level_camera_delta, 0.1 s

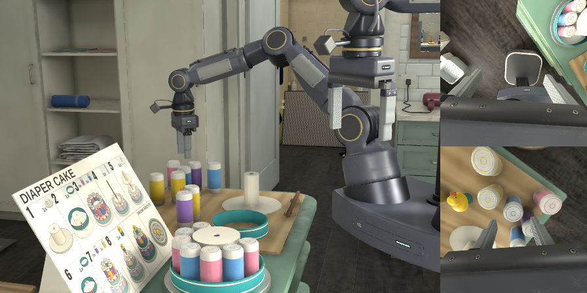R -119 425 1732, 0 100 0, -35 0 94, 59. L 234 200 969, 0 100 0, -50 0 87, 110. Base. Camera 576, 0 23 97, 100 2 0

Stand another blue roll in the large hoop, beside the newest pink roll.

R500505500 L500500500500500500500 B500500500
